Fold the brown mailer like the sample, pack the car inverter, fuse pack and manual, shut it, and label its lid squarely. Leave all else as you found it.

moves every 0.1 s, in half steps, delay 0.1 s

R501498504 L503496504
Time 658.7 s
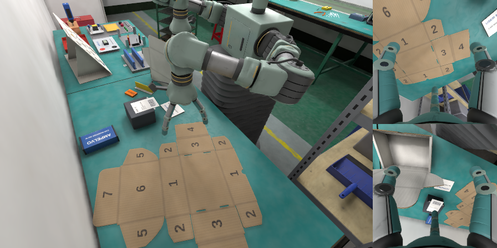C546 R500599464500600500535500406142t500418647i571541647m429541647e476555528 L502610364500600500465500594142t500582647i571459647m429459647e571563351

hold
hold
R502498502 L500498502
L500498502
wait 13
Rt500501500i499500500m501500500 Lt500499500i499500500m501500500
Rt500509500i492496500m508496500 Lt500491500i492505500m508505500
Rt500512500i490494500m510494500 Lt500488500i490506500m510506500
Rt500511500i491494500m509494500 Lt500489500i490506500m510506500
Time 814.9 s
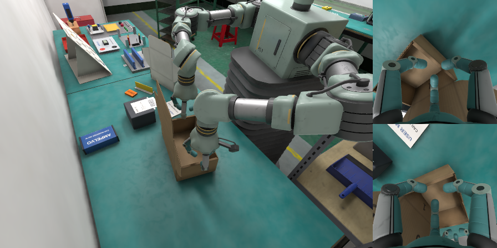C546 R506630393500600500580500440036t500474633i523513633m478513633e507565463 L521632339500600500499500400031t500523632i520488634m479487633e582549310

L510488510500518500500i500501500
L505494505
hold
hold
hold
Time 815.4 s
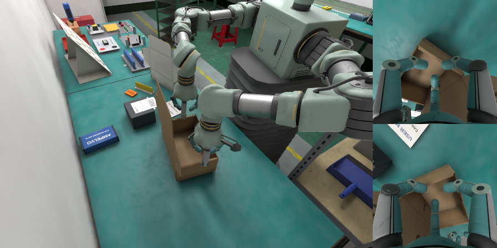C546 R506630392500600500580500440036t500474633i523513633m478513633e507565463 L523630340500600500488500401030t500523632i520489633m480488633e583548310

hold
hold
L503496504
hold
R500500502
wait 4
R503496504 Lt500503503i502499502m498499502
Lt500514510i513493510m488493510
Lt500535516i531482516m469482516
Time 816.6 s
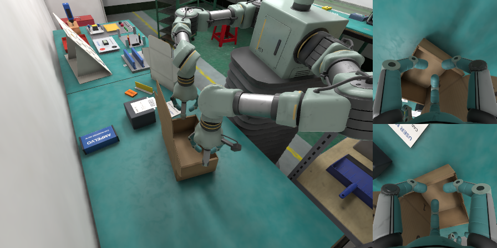C546 R506631392500600500580500440036t500474633i523513633m478513633e507566463 L523630340500600500488500401039t500528637i524487637m476486637e583548310

Lt500544512i543475511m457475511
Lt500543503i537478503m463478503
hold
Lm491495498
hold
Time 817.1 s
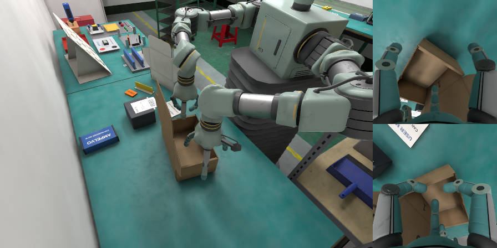C546 R506631392500600500580500440036t500474633i523513633m478513633e507566463 L523630340500600500488500401142t500582647i570459647m429459647e583548310

hold
Rt500497502i502501502m498501502
Rt500486510i512507510m488507510
Rt500470515i529517516m470517516
R502498502t500453511i539523512m461523512
Rt500464504i534520503m465520503
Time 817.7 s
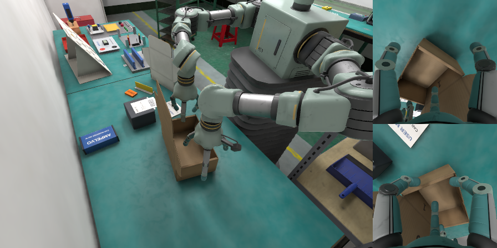C546 R506631392500600500580500440099t500443649i550529649m450529649e507566463 L523630340500600500488500401142t500582647i570459647m429459647e583548310

Rt500477498i521512498
Rt500490498
Rm497502499
Rm498501499
R498496513500492500500t500507500i493496500m506496500 L509494517500506500500t500491500i493504500m507504500
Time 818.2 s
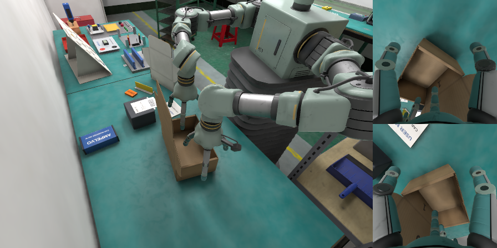C546 R506631392500600500580500440142t500418647i571541647m430541647e507566463 L523630340500600500488500401142t500582647i570459647m429459647e583548310

R495494527500480500500t500511500i490494500m510494500 L523490542500514500500t500488500i490506500m510506500e495488505
R490492543500468500500t500503501i496498502m504498502 L535484566500524500500t500489499i492505499m509505499
R488490551500462500500t500511502i487492503m513492503 L542482581500528500500t500492500i492505499m508505499
R486490556500458500500t500500499i498499499m502499499 L538484572500526500500t500494500i492505499m509505499
R486490554500458500500t500500498i502501497m499501497 L525490546t500495500i491505500m510506500
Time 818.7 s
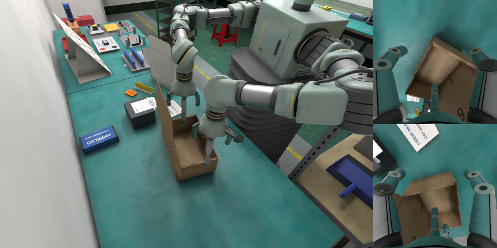C546 R504630400500600500590500457117t500431648i557533649m443533649e504563470 L529628351500600500473500404115t500566647i556468647m444467647e582545311

R486492554500458500500t500499498i504502497m496502497 Lt500495500i490506500m511506500
R486490552500458500500t500509501i490494501m510494501 Lt500493500i490506500m511506500
R486490554500458500500t500501500i499500500m500500499 Lt500492500i490506500m511506500
R486490554500458500500m498501500 Lt500492500i490506500m510506500
R489492547500466500500 Lt500492500i490506500m510506500
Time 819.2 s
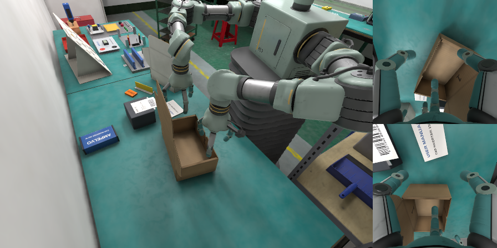C546 R500628410500600500599500486119t500431647i558534647m442533647e502560480 L530628354500600500470500404084t500555647i541476647m460477647e582545312

R494494530500478500500 Lt500492500i489506500m510506500
Lt500492500i489506500m510506500
Lt500489500i489506500m510506500
Lt500488500i495503500m504503500
Lt500488500i496502500m504502500
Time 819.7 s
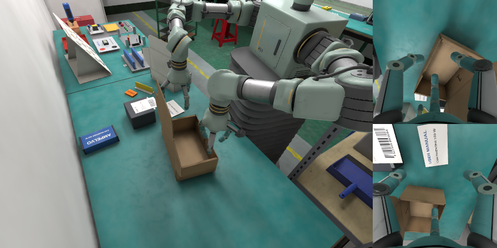C546 R499628413500600500600500496123t500430647i560535647m440535647e502559483 L530628353500600500470500404052t500540647i527485647m473485647e582545311

Lt500488500m502501500
R501498504 Lt500494498i490506497m510505497
L501496504t500497500i499501500m501501500
R501498504 Lt500494498i494503498m505503498 B500500501
R499498506 L497496505500502500500t500488497i489506495m511506495 B500499503
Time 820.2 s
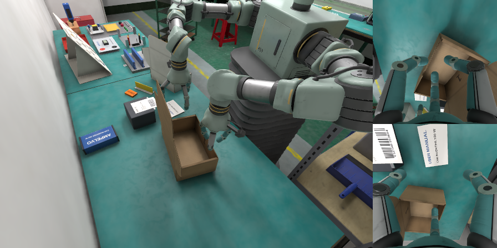C546 R499628413500600500600500496124t500430647i560535647m440535647e502559483 L530628354500600500471500404036t500529646i521488646m479488645e582545312

R500498508500502500500 L497496505t500499501i503498501m497498501 B500499504
R500498508 L493496507t500504502 B499498505
R500496510500504500500 L493498507500502500500 B499498506
R500496510 L491498508500504500500 B499498507
R498496513500504500500 L489496508 B500498508
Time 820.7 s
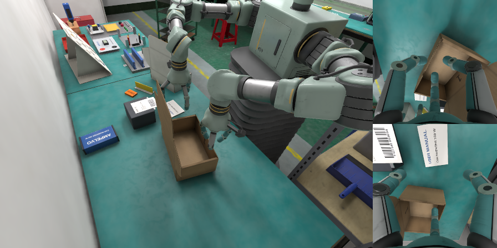C546 R499628413500600500600500496124t500430647i560535647m440535647e501559483 L531628354500600500471500404039t500528647i524486647m476486646e583545313

R496498513500504500500 L487498507500504500500 B500497509
R494498513500504500500 L485498509500504500500 B499497510
R493498518500506500500 L484498511498506500500 B499497510
R495498517500506500500 L484496513498506502500 B499497511
R496496519500506500500 L484496511500506502500 B499496513
